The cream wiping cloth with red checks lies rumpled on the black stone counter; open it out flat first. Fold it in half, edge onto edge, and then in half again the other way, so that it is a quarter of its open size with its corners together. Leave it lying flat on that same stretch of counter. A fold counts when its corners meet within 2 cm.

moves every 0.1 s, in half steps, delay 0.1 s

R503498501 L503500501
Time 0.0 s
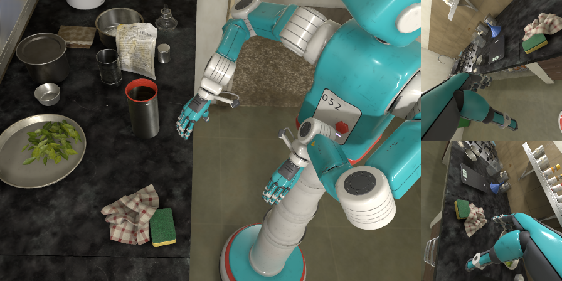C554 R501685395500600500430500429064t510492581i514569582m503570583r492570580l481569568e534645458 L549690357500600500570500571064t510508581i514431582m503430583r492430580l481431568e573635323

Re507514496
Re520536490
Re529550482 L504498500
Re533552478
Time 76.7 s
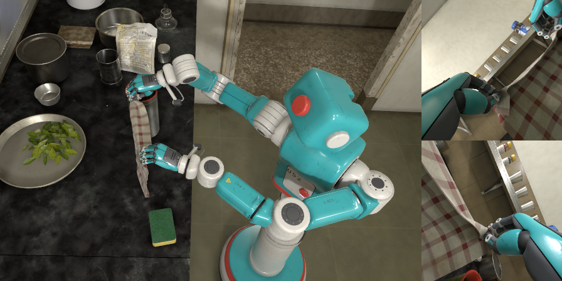C554 R460688420450587503417454469000t510533579i513541583m502538581r492534580l481536572e519704450 L472688376419553524553584491000t511469580i511463582m503464582r491468580l482466572e555691338

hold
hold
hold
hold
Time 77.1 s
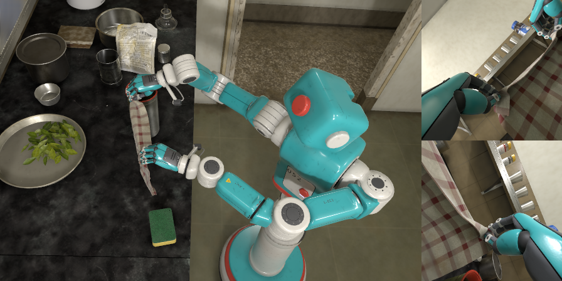C554 R460688420450587503417454469000t510533579i513541583m502538581r492534580l481536572e519704450 L472688376419553524553584491000t511469580i511463582m503464582r491468580l482466572e555691338

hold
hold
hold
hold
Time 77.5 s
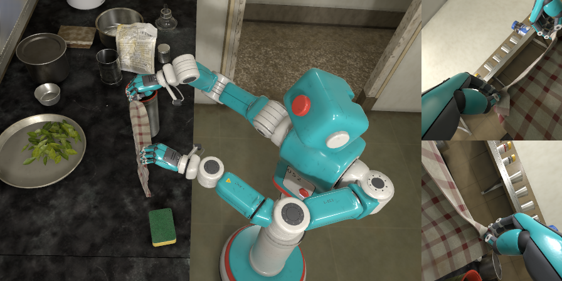C554 R460688420450587503417454469000t510533579i513541583m502538581r492534580l481536572e519704450 L472688376419553524553584491000t511469580i511463582m503464582r491468580l482466572e555691338

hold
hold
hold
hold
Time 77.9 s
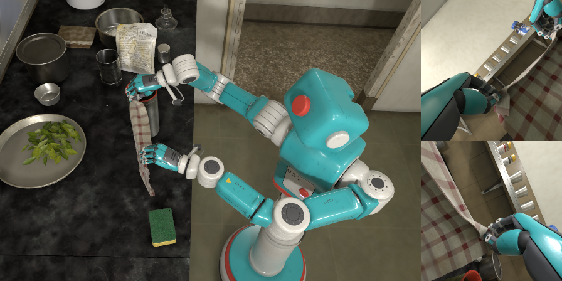C554 R460688420450587503417454469000t510533579i513541583m502538581r492534580l481536572e519704450 L472688376419553524553584491000t511469580i511463582m503464582r491468580l482466572e555691338

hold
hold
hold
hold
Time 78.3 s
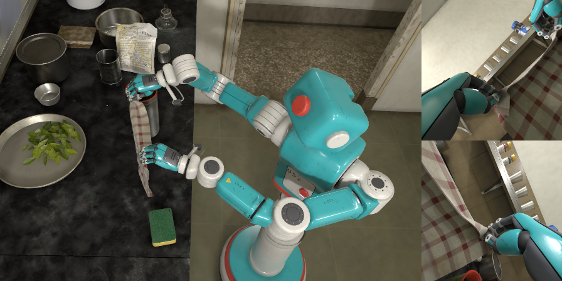C554 R460688420450587503417454469000t510533579i513541583m502538581r492534580l481536572e519704450 L472688376419553524553584491000t511469580i511463582m503464582r491468580l482466572e555691338

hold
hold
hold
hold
